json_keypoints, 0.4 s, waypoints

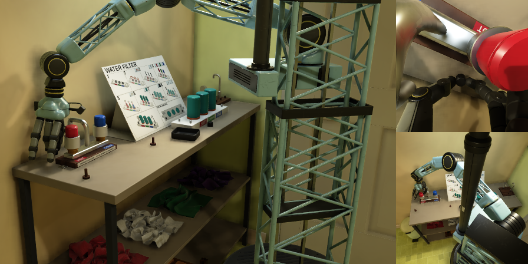R 90 870 892, -2 7 -100, -94 33 5, 19, tips 0 -25 176, 30 99 175, 0 17 178, -30 98 175. Camera -1373 762 1400, 92 -25 -30, -25 -97 3
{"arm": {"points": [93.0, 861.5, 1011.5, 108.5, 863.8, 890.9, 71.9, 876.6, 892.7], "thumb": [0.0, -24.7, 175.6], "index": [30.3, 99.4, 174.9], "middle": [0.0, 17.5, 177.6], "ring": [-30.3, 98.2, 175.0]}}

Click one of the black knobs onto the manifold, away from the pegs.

{"arm": {"points": [72.6, 853.4, 1085.1, 88.2, 861.0, 965.8, 65.6, 868.5, 965.7], "thumb": [0.0, -13.0, 171.8], "index": [30.3, 99.3, 175.0], "middle": [0.0, -0.3, 170.7], "ring": [-30.3, 95.6, 176.3]}}
